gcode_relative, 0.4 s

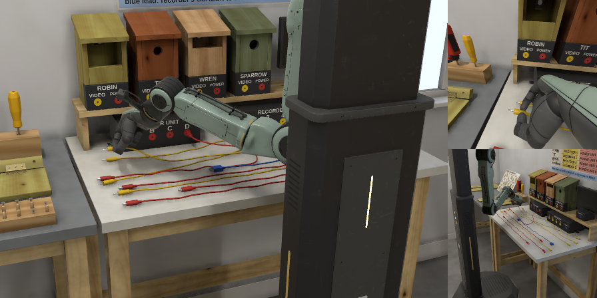R 477 345 57, 9 51 -86, 98 -19 0, 0, tips 22 41 129, 25 66 131, 8 54 76, -14 51 68. Base. Camera -976 626 630, 86 -36 -36, -38 -93 1

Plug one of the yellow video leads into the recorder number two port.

G91 G1 X-44.6 Y-41.0 Z24.1 A-3.5 B2.9 C-11.5 S0.2
M100 (thumb) 0.4 1.7 -0.4
M100 (index) 0.3 -1.0 -0.9
